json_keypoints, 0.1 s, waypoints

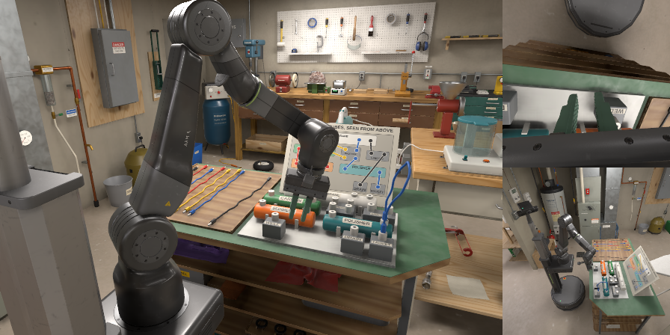R 378 -249 1011, 0 22 -98, -27 94 21, 21. Base. Camera -433 -467 1445, 86 37 -33, 39 -92 -2
{"arm": {"points": [377.9, -274.9, 1128.4, 383.8, -268.5, 1007.0, 372.7, -229.6, 1015.5]}, "base": [0.0, 0.0, 0.000]}

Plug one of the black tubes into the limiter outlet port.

{"arm": {"points": [417.5, -186.1, 1123.0, 395.5, -185.2, 1003.2, 388.9, -145.3, 1011.9]}, "base": [0.1, 0.1, 0.000]}
